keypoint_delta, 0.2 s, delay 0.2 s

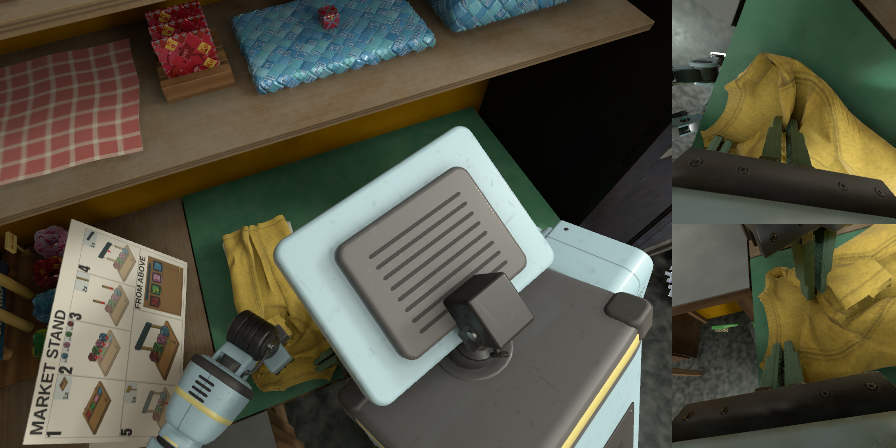R -74 962 214, -67 70 -24, -35 -2 94, 4. L -170 951 238, 6 99 9, -65 -4 76, 8. Base. Camera 980, -3 86 52, 100 4 0

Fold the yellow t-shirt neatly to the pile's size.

R499501500503500496500500504 L500500500503500497497500504 B500500500
